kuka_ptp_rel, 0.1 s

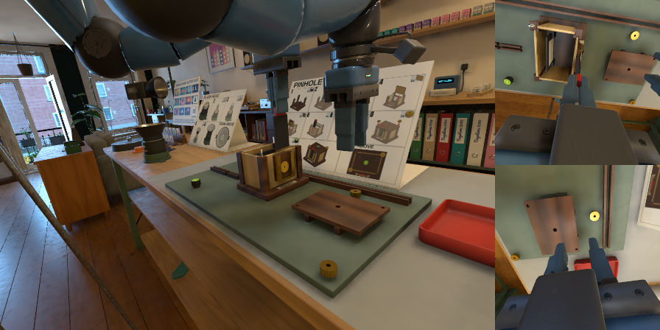R joints -9 18 84 0 -102 -85, 542 -143 139, -1 1 -100, 100 8 -1, 34. L joints -25 23 89 0 -112 23, 520 10 206, 1 0 -100, -3 -100 0, 5. Torso joints 821. Base. Camera 147 -376 240, 55 78 -28, 79 -60 -11

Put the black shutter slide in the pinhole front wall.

R: PTP_REL {A1 1.51, A2 0.14, A3 -0.12, A4 -0.17, A5 0.00, A6 -9.06}
L: PTP_REL {A1 -0.15, A2 0.28, A3 -0.71, A4 -0.08, A5 0.16, A6 0.55}
L: GRIP(0.0)
